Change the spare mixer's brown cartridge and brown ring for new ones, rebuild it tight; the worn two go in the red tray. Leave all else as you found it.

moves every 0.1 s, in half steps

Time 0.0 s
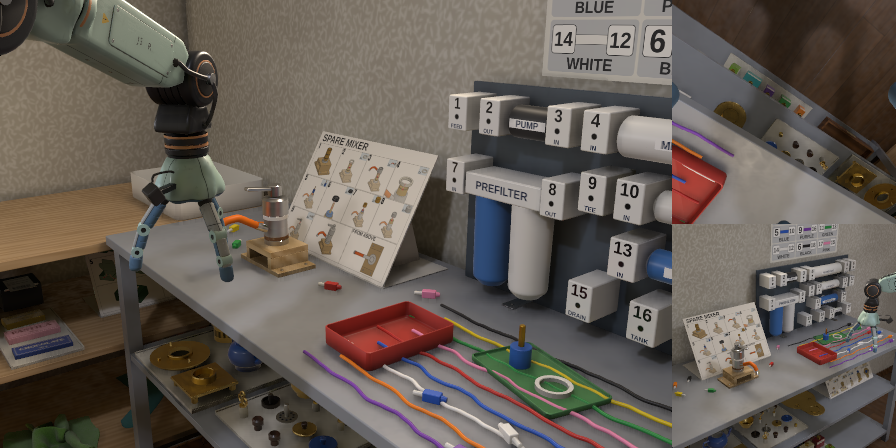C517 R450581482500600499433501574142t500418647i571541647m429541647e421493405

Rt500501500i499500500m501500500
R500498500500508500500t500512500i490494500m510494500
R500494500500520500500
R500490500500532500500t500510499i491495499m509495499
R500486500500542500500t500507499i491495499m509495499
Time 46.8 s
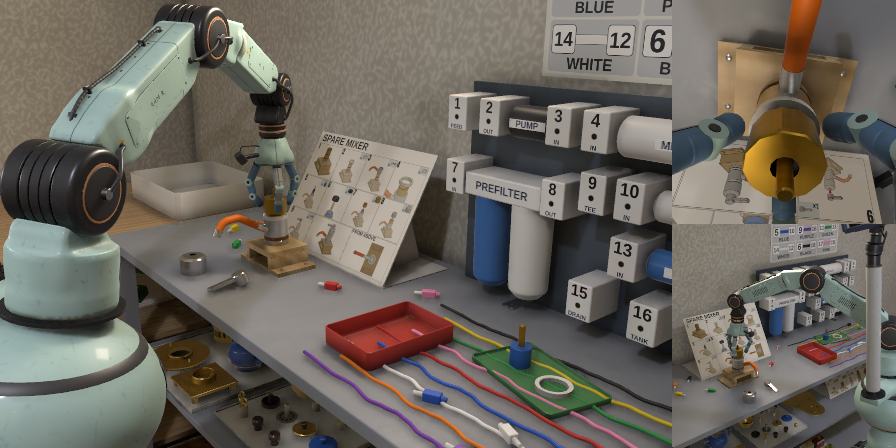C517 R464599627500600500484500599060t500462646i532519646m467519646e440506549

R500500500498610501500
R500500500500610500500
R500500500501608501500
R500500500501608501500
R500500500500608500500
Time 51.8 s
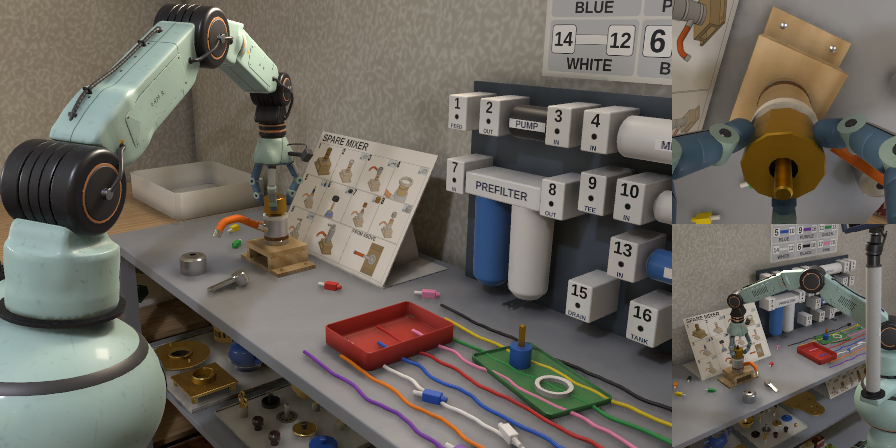C517 R464599627500600500419500442045t500470645i526515645m474515646e440506549

R500494500500404500500
R500494500501440499500
hold
hold
hold
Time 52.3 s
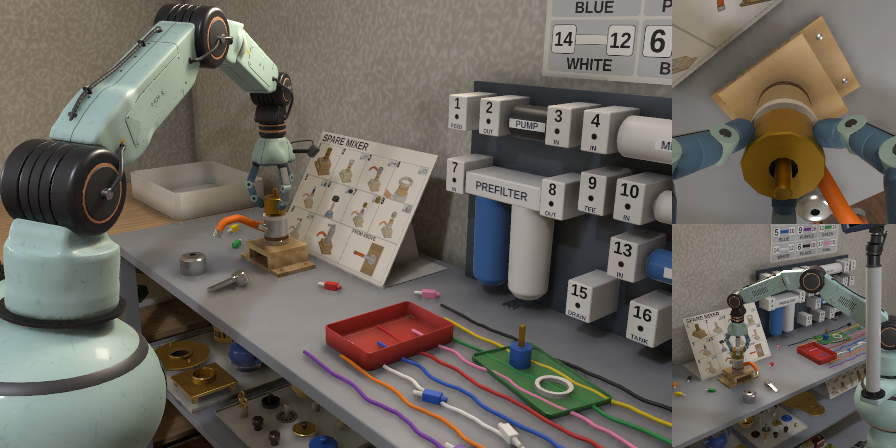C517 R464599627500600500454500411045t500470645i526515645m474515646e440506549

R500496500500502500500t500515494i482488491m519488491
R500498500500504500500t500499500i499500500m501500500
R500500500500510500500t500498500i502501500m498501500
R500500500500520500500t500496500i503502500m497501500
R500500500500554500500m497501500
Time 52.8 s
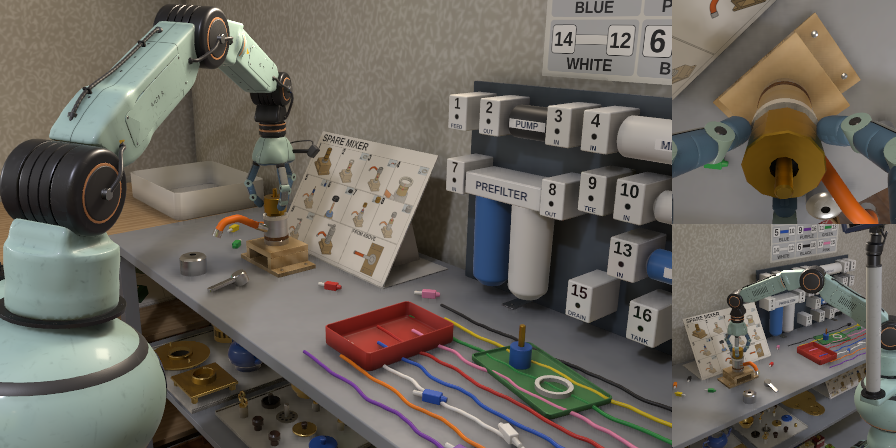C517 R465599627500600500442500419052t500466645i529517646m471517646e440506549

R500502500501590501500
R499502499501604501500
R500500497499606501500t500499500i502501500m498501500
R500500500499608501500t500498501i503501501
R501500501499608501500
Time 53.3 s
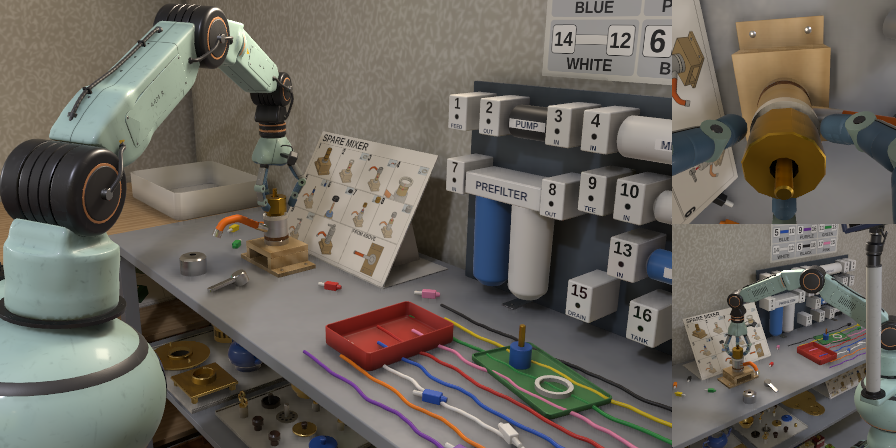C517 R464599627500600500400500505057t500463646i531518646m468519646e440506549

R500500500500606500500
R500500500500606500500t500499500
R500500500501606501500
R500500500501608501500
R500500500498606501500
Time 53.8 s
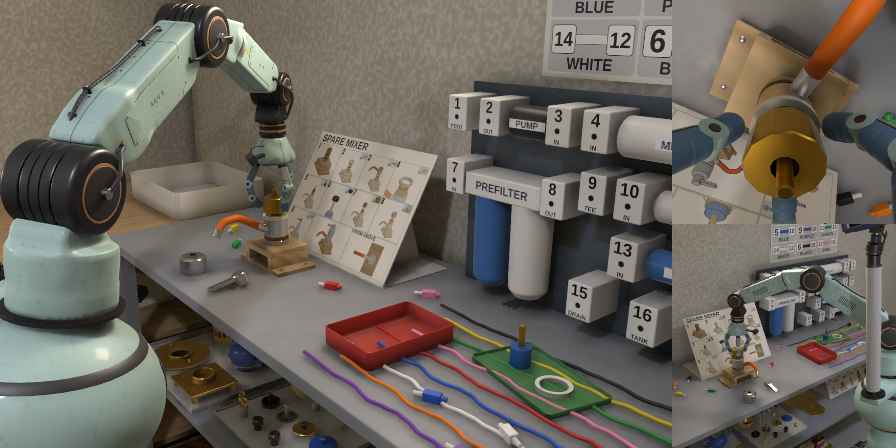C517 R464599627500600501452500588059t500462646i532518647m468519646e440506549

R500500500499606501500
R500500500500608500500
R500500500500600500500
R500500500501560501500
R500500500501520501500
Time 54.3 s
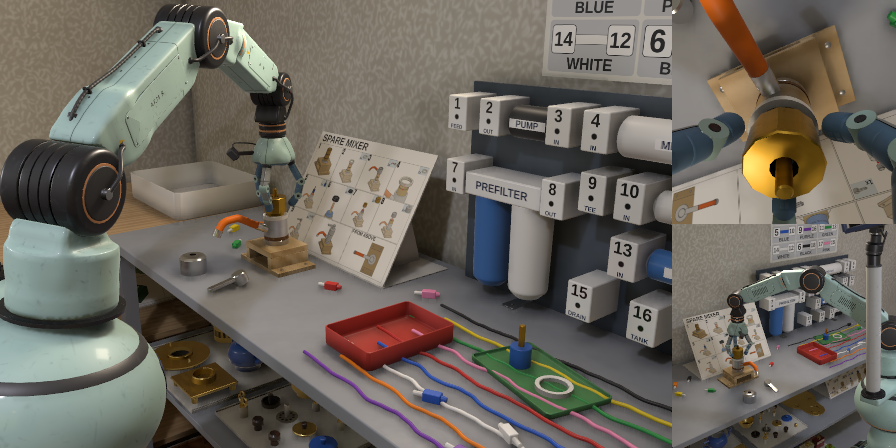C517 R464599627500600500528500596059t500462646i532518647m468519646e440506549

hold
hold
R500500500500496500500t500505501i494497500m504497501
R500500500500488500500t500511501i491495500m509494501
R500500500500456500500t500503500i495498499m504498500
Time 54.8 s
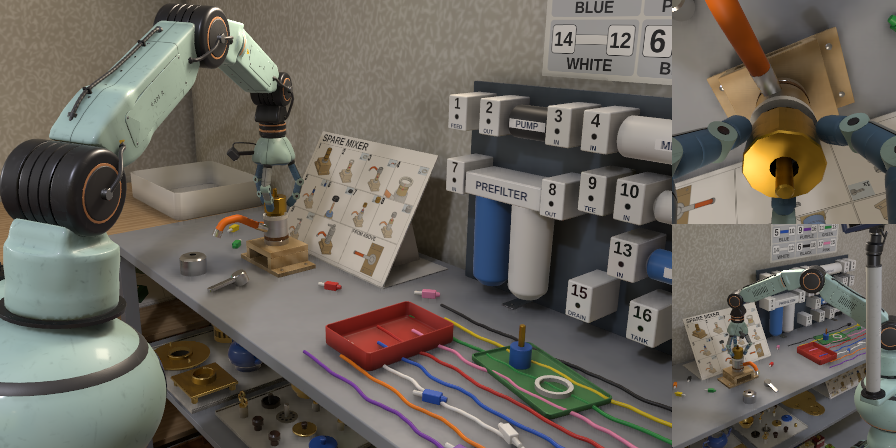C517 R464599627500600500520500598049t500468647i528517647m472516647e440506549

R500498500499422498500t500512495i484490493m516491493
R502498499499408498500t500523489i471482483m529484483
R500498500500406500500t500530485i463477475m537480476
R500496500502404499500
R500494500501404499500t500528486
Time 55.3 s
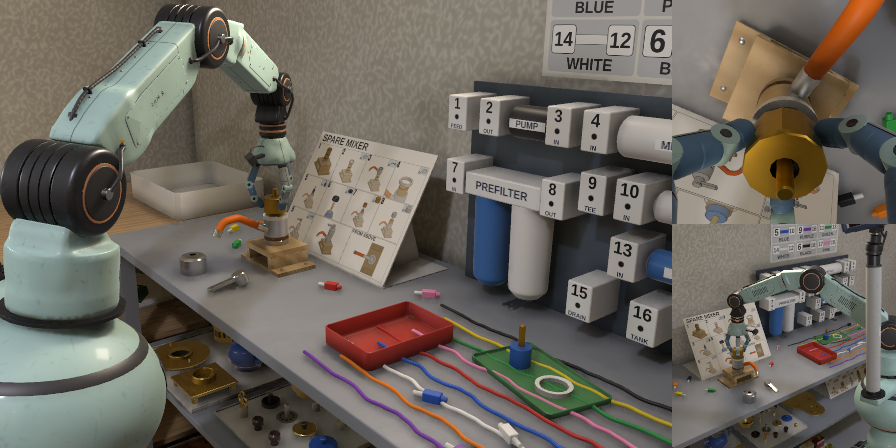C517 R464599627500600500437500578045t500470645i526516646m473514646e440506549

R500494500500406500500
R500494500500404500500m537482477
R500494500501404499500
R500494500501406499500
R500494500501404499500
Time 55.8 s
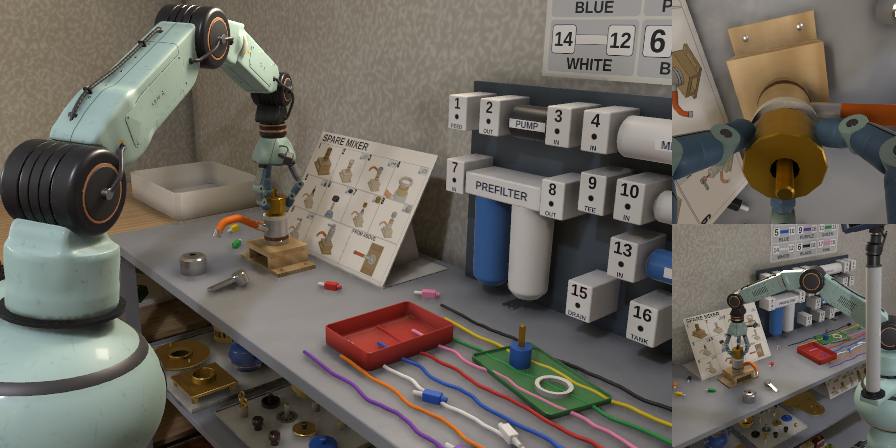C517 R465599627499600500400499498045t500470645i526516646m473514646e440506549

R500494500501404499500
R499494499500404497500
R499500499499404499500
R500502500500406500500
R502500499500412500500
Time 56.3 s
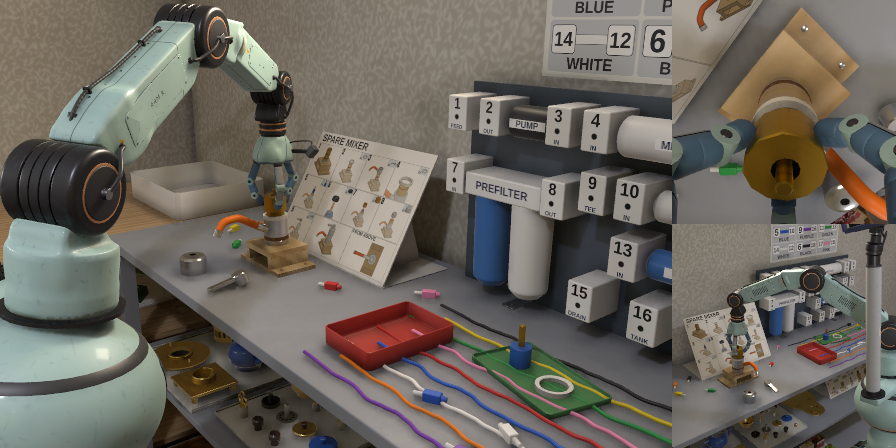C517 R464598627500600500433500426045t500471645i526516646m474515646e440506549

R501498499500444500500
R500500500
R500500500500498500500
R500500500
hold
R500496500
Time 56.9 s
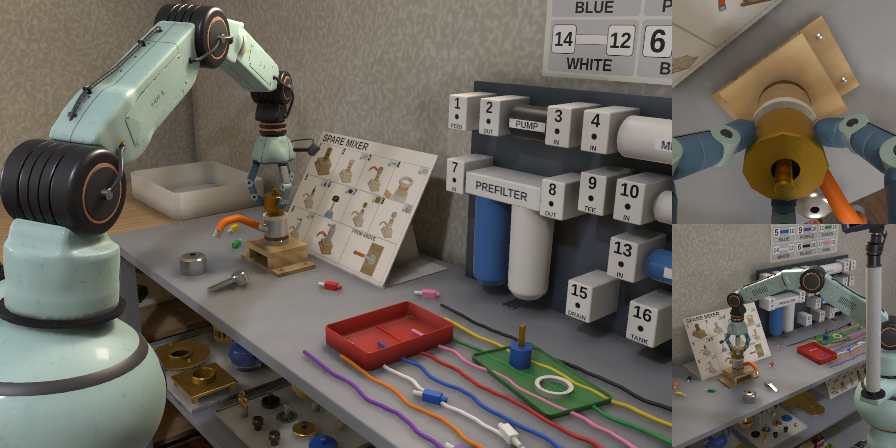C517 R465598627500600500454500411045t500471645i526516646m474515646e440506549

R500486500
R500468500
R499450499t500527488i464477476m537482477
R500440500
R500438500
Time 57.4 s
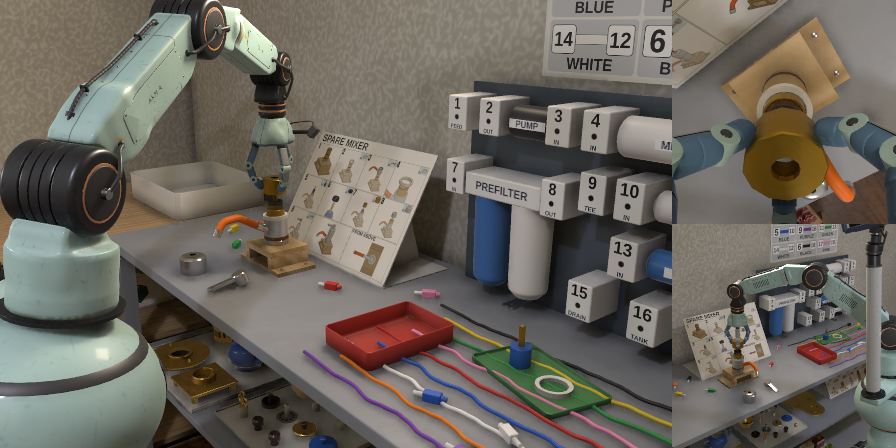C517 R465587627500600500453500411045t500470645i527515646m474515646e440502547

R500442497
R503450492500504500500
R512470468500512500500
R521490442500520500500
R529510418500530500500
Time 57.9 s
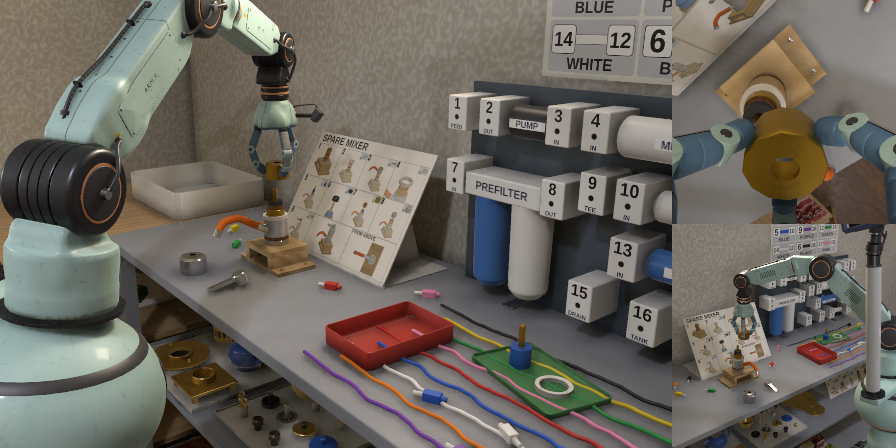C517 R468579618500600501444501417045t500470645i527515646m474515646e440493540

R536526402499540501500
R539536396499548501500
R537542400500552500500t500527487i462479475
R536550404499554499500
R534554409497554500500
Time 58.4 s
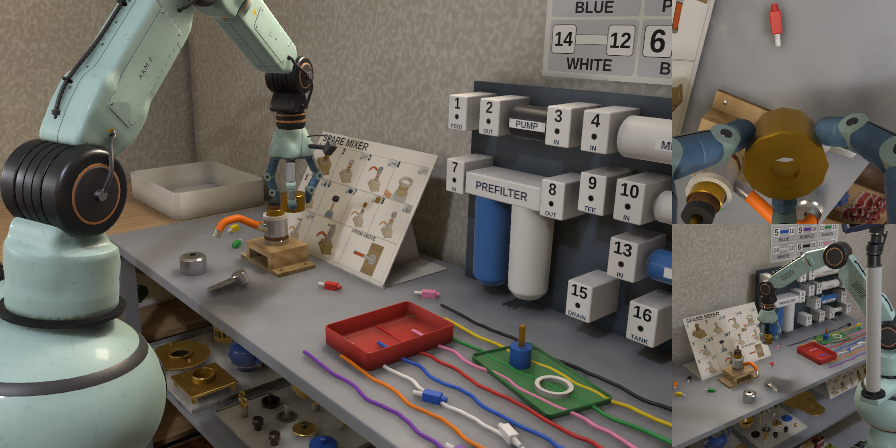C517 R477589593500600501414500448045t500470645i527515646m474515646e444482526

R532558413499552501500
R531566417500552500500
R529574421499552499500
R527584428497550500500
R522594440500546500500
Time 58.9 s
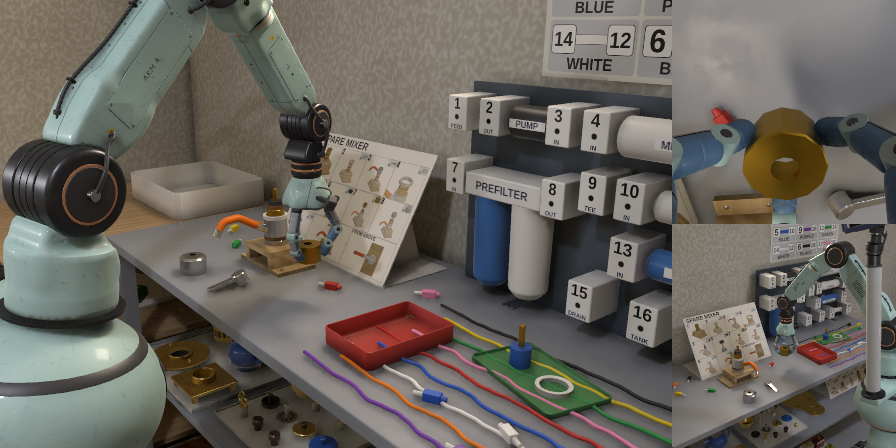C517 R486609571500600500400500496045t500470645i527515646m474515646e451483522

R517596456500538500500
R509580474499526499500
R502556490499514499500
R499528498500506500500
hold
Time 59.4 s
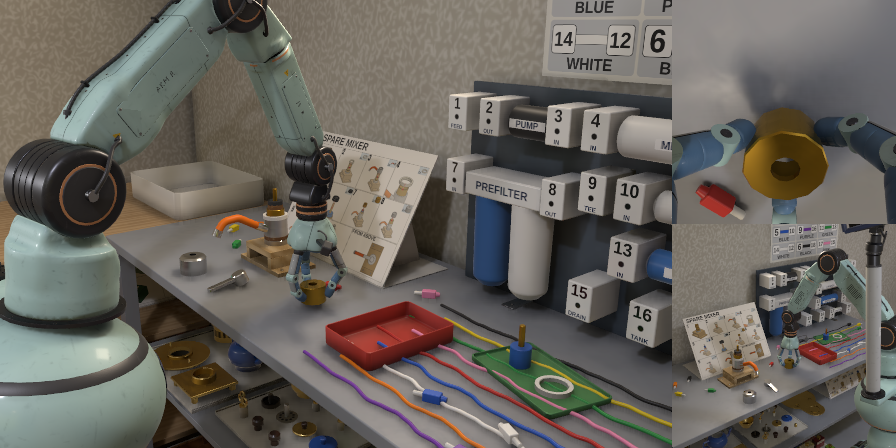C517 R488627564499600500402499518045t500470645i527515646m474515646e458492527

R501500502
hold
R500502500
R500514500
R501526501
R501520501
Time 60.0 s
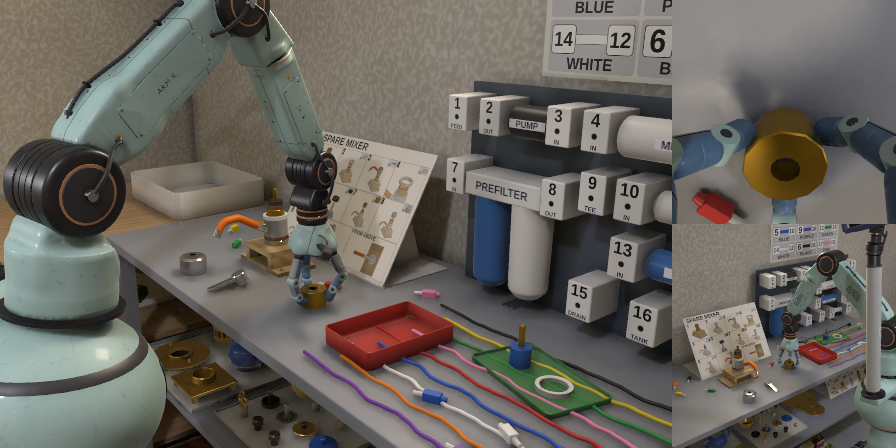C517 R488630564500600500402500518045t500470645i527515646m474515646e460494528

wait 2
Rt500520492i470483484m529486485
Rt500507498i489494497m511495497
Rt500499500i501500500m499500500
Rt500497500i502501500m498501500
Rt500496500i503502500m497502500
hold
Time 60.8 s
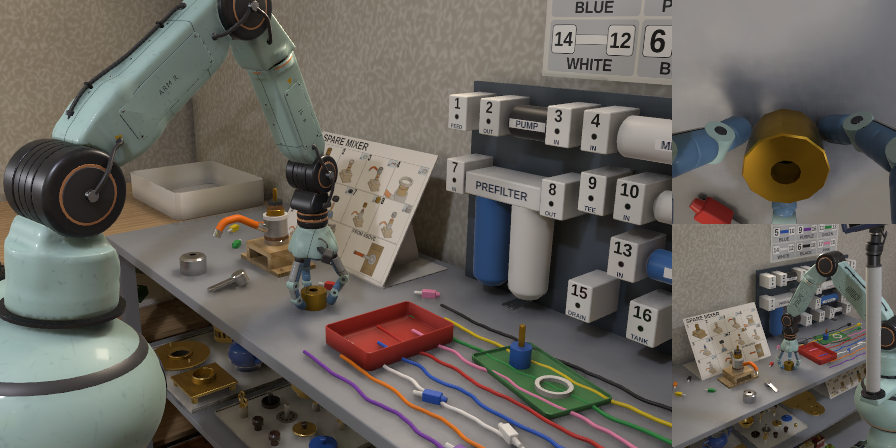C517 R488631564499600500402499518051t500467645i530517646m472517646e460494528

Rt500499500m498501500
Rt500499500i501501500m497501500
R500496500t500498500i501501500
R500478500t500497501i501501500
R500458500500502500500
R498444507500506500500m499501501
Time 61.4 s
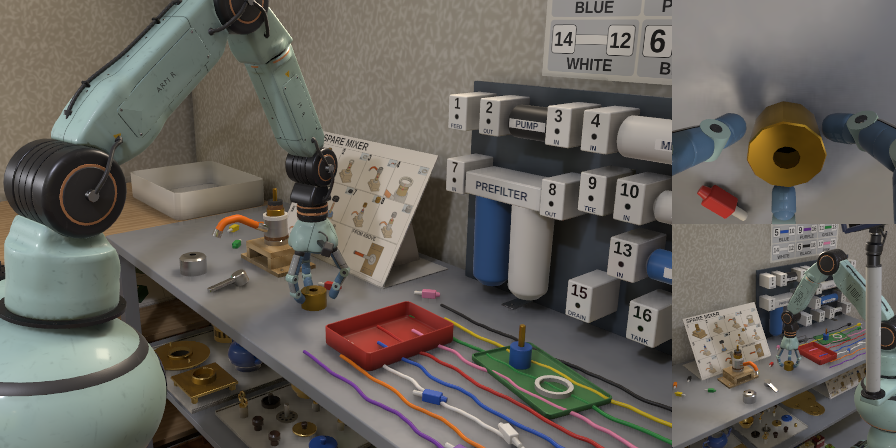C517 R488628565500600500402500518058t500463646i532519646m468518646e458491526

R493438517500514500500i501500500
R483432541500528500500
R474428568500540500500
R471430582500548500500
R469440583498552501500
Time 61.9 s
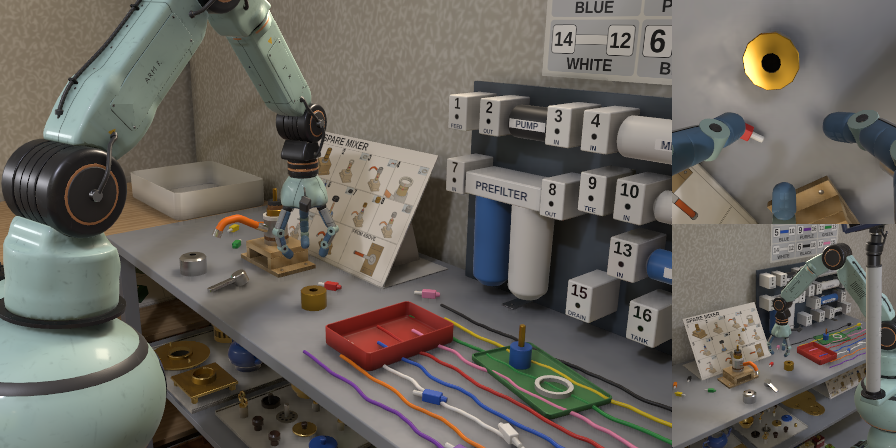C517 R483608578501600500412501547060t500462646i533519646m467519647e449484525

R471448582500552503500
R469450583501554501500
R469454583501554502500
R469458583501554501500
R468460587501552501500
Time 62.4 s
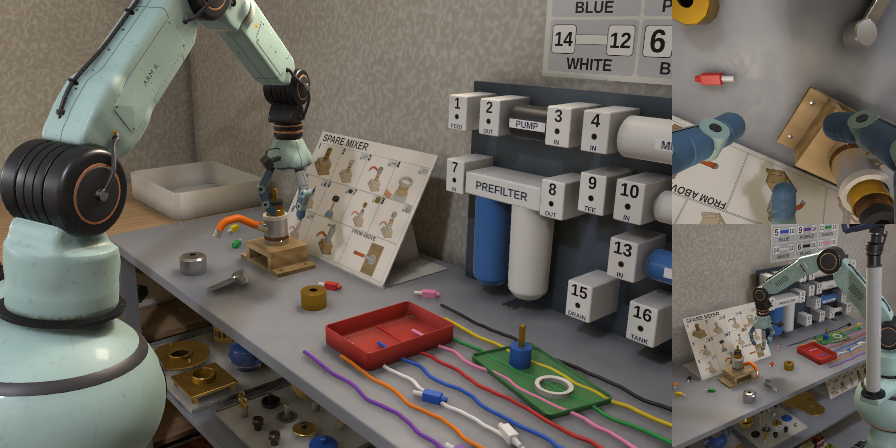C517 R475594601500600500446500584060t500462646i533519646m467519647e444487532

R467460593500552500500
R466466594500548500500
R466474591501542501500
R474492571501530502500
R485508543503518500500
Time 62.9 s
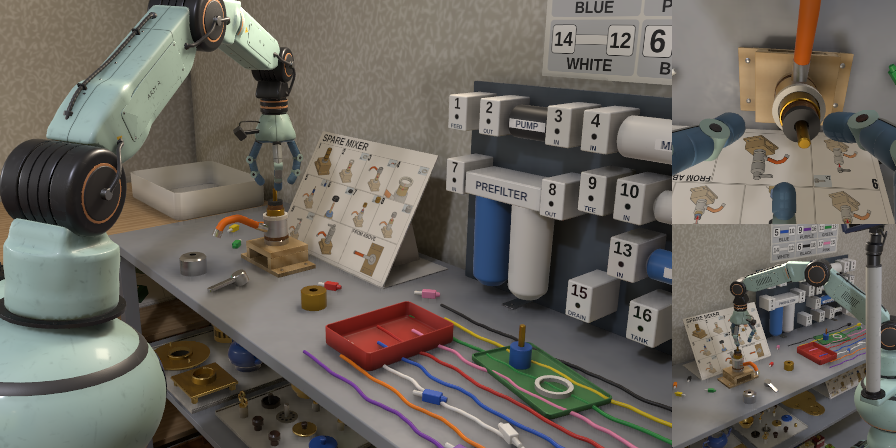C517 R466586625500600499484501599060t500462646i533519646m467519647e440500545

R495508518501508499500
hold
R500500500
hold
R501502501t500505500i496498500m505497499
R501516501
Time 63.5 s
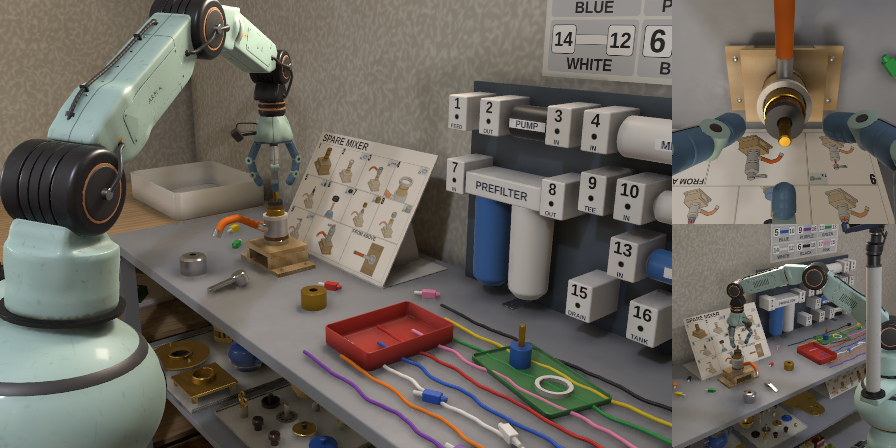C517 R465588627500600500488500599058t500464646i532518646m468519647e439502547

R500530500t500505500m505497500
R499536499t500501500i499500500m500499500
R499536498501500502500t500507498i492495498m508495498
R500530500t500501500i498499500m501499500
R501520502t500506498i492495498m509495497
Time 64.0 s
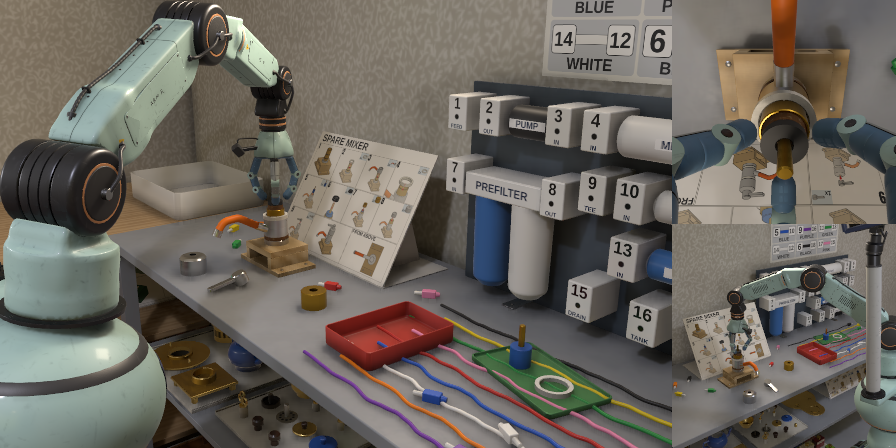C517 R465596627500600500488500599043t500471645i526515645m475514646e440505548

R500510500t500498501i502501501m498502501
Rm497502501
hold
hold
Rt500505500i496498500m505497500
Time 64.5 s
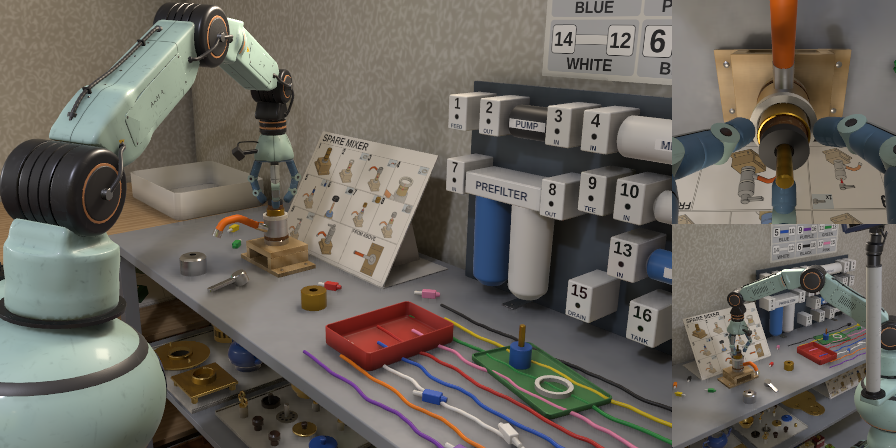C517 R465597627500600500488500599045t500470646i527515646m474515646e440505549

Rt500501500i499500500m501499500
Rt500504499i494497499m506497499
Rt500504500i497498500m504498500
hold
Rt500503501i497498501m503498501
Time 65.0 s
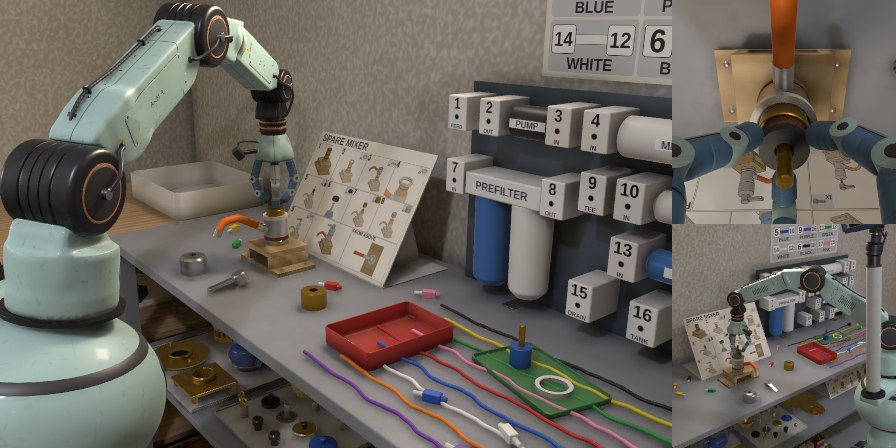C517 R465597627500600500488500599033t500476646i522513646m479512646e440505549

Rt500504500m503498500
Ri496498500
Rt500502499i497498499m503498499
Rt500505498i493496497m508495497
Rt500509496i489493494m512493494
Ri489493494
Ri489494495
R500494500
